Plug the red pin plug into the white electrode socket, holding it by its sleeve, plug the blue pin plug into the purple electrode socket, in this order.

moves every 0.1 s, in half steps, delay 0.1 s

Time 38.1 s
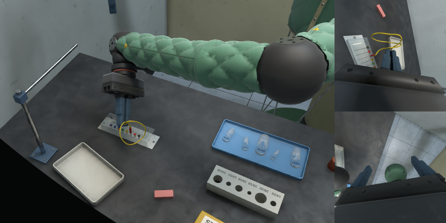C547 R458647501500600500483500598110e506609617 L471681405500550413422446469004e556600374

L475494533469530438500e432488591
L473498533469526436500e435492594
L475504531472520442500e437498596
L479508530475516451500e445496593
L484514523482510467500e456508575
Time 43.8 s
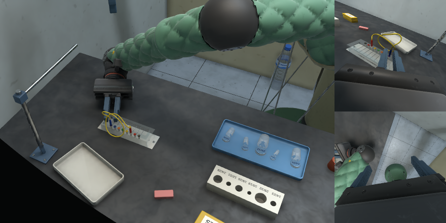C547 R458647501500600500483500598110e506609617 L461691418500519402400500501015e536600405

L535458561500512500525e494460538
L552444556500522502500e509444517
L564440540500528502500e521442494
L561444526500526500500e524448486
L554452519500522500500e520458488
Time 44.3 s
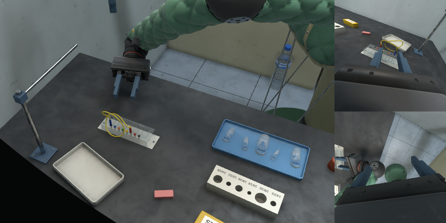C547 R458647502500600500483500598110e506609617 L474678431481518404402500519040e540582407

L537468514500514500500
L526478510500508500500
L513488504
hold
hold
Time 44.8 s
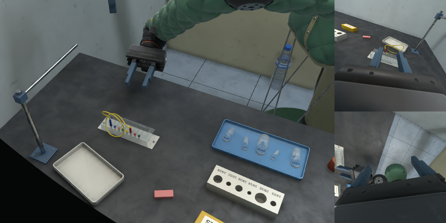C547 R458647501500600500483500598110e506609617 L479673434474518405404500526040e543577406

hold
hold
hold
hold
hold
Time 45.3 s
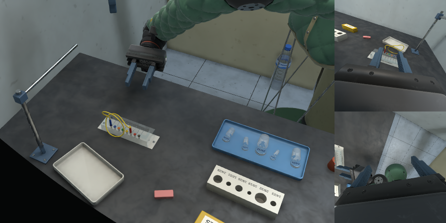C547 R458647501500600500483500598110e506609617 L479673434474518405403500526040e543577406

hold
hold
hold
hold
hold
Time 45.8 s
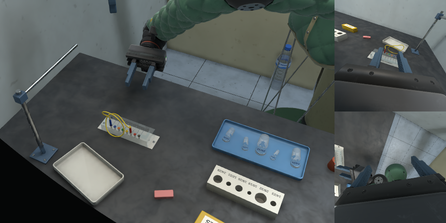C547 R458647501500600500483500598110e506609617 L479673434474518405403500526040e543577406

done
